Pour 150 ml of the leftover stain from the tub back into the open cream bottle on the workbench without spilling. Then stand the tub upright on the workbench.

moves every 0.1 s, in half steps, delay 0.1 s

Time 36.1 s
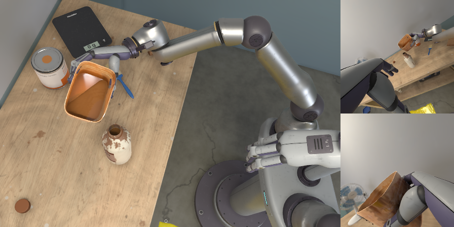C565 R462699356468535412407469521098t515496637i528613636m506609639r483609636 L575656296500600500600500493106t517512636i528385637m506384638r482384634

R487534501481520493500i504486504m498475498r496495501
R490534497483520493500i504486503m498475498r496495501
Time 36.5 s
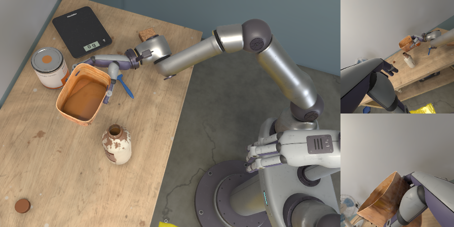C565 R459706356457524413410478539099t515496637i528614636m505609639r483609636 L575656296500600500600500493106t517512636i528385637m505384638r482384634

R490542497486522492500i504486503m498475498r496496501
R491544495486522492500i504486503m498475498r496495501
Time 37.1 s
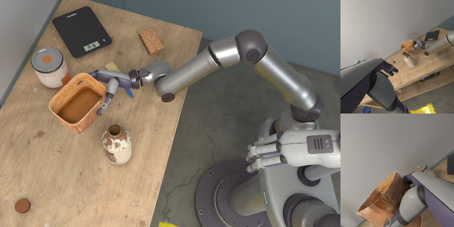C565 R456721355437515423422495563099t515496637i528614636m505609639r483609636 L575656296500600500600500493106t517512636i528385637m505384638r482384634

R491576495495518496500i504485503m498476498r496496500
R493570496498512499500i504485503m498476498r496496500
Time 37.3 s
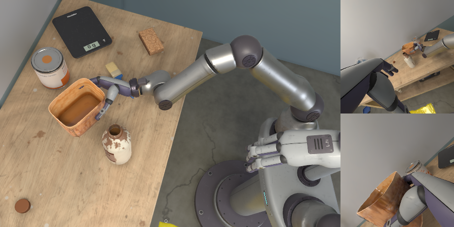C565 R455729354432514428427499569099t515496637i528614636m505609639r483609636 L575656296500600500600500493106t517512636i528385637m505384638r482384634

R495560496498506499500i504486503m498475498r496495501
R498544499i504486504m498475498r496495501
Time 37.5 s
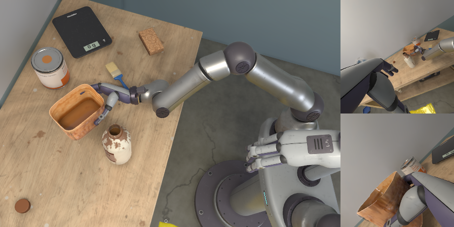C565 R454737354429514431431500572098t515496637i528613636m506609639r483609636 L575656296500600500600500493106t517512636i528385637m506384638r482384634

R498532499t504535502i504486504m498475498r496495501
R500518500i504486504m498475498r496495501
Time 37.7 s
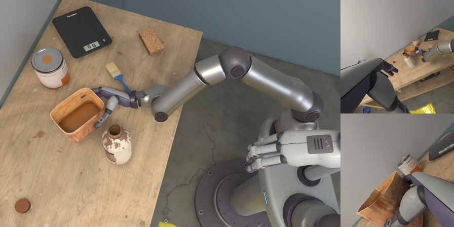C565 R453743354428514432432501573099t515496637i528613636m506609639r483609636 L575656296500600500600500493106t517512636i528385637m505384638r482384634

R500510500i504485504m498476498r496495501
Ri504485504m498476498r496496501
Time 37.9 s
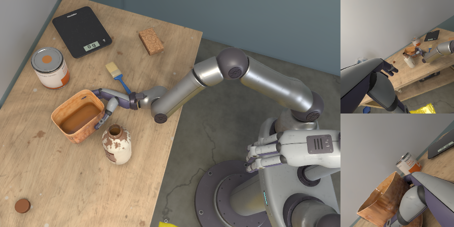C565 R453745354428513432432501573099t516496637i528615636m506608640r483609636 L575656296500600500600500493106t517512636i528385637m506384638r482384634

Ri504485504m498476498r496496501
Ri504484504m498476498r496496500
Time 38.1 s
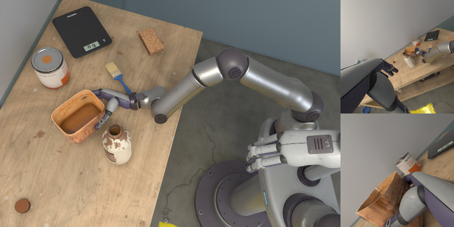C565 R453745354428513432431501573099t516496637i528615636m505608640r483609636 L575656296500600500600500493106t517512636i528385637m506384638r482384634

Ri504484504m498476498r496497500
Rt502532502i502486503m498480499r498497500
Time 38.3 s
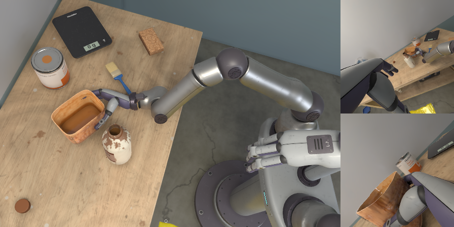C565 R453745354428514432431500573100t516496637i528615636m505608640r483608636 L575656296500600500600500493106t517512636i528385637m505384638r482384634

Rt501514502i502494502m499490500r498499501
Rt500499500i500501500m500501500r500500501
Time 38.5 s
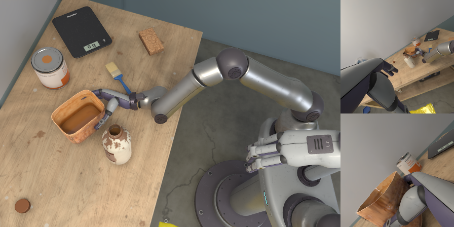C565 R453745354428514432431500573099t516496637i528614636m506608640r483609636 L575656296500600500600500493106t517512636i528385637m506384638r482384634

R500502500t500499500i500502499r500501500
R500502500500500500500t500500501i500502499m500502500r500502499
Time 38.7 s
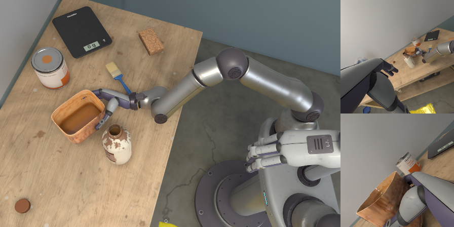C565 R453745354428514432432501573105t516492637i529617636m506610640r483610636 L575656296500600500600500493106t517512636i528385637m506384638r482384634

Rt500502501i500501499m500501500r500502499
Rt500501501i500503498m500502499r500503498
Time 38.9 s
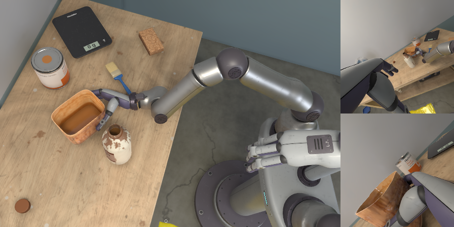C565 R453745354428514432432500573106t516488636i529619634m505613639r483612635 L575656296500600500600500493106t517512636i528385637m506384638r482384634

Rt500492496i501509494m500509495r499505497
Rt500489494i501511493m500511493r499512493
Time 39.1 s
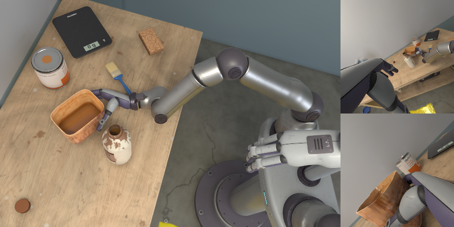C565 R453745354428514432431500573106t517488636i529620634m505614639r483613635 L575656296500600500600500493106t517512636i528385637m506384638r482384634

Rt500488493i501508495r499511495
Rt500497498i500501500m500503498r499505498
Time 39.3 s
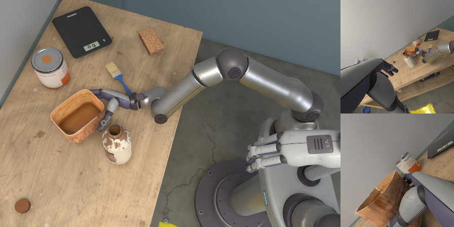C565 R453746354428514432432501573106t517482633i530627629m505621635r482618632 L575656296500600500600500493106t517512636i528385637m505384638r482384634

Ri500497503
Rt502503502i499495504m500499501
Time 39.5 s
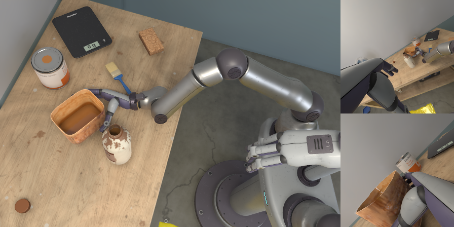C565 R453746354428514432432501573106t517478630i530629628m506624633r482624629 L575656296500600500600500493106t517512636i528385637m506384638r482384634

Rt500501501i499495504
Rt500501500i499496502
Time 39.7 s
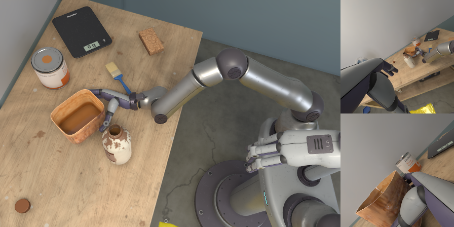C565 R453746354428514432432500573106t517479631i530627630m506624633r482623630 L575656296500600500600500493106t517512636i528385637m505384638r482384634

Rt499499499i500500499m500503498r500503498
R503500503t501493495i501507495m500508494r499509494
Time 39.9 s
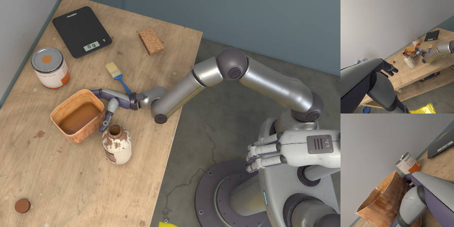C565 R453746354428514432431500573106t517480631i529624632m505624633r482623630 L575656296500600500600500493106t517512636i528385637m505384638r482384634

R510498509t500489494i501509493m500510493r499508494
R526494526t498491495r499507494
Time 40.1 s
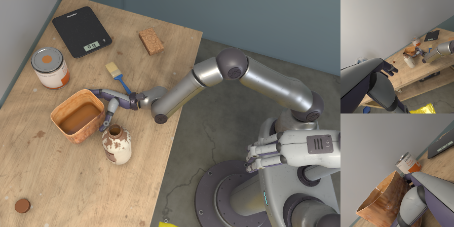C565 R453746354428514432431500573106t517478630i530626630m506627631r481626628 L575656296500600500600500493106t517512636i528385637m505384638r482384634

R544488544t499496497
R555474555t500499499
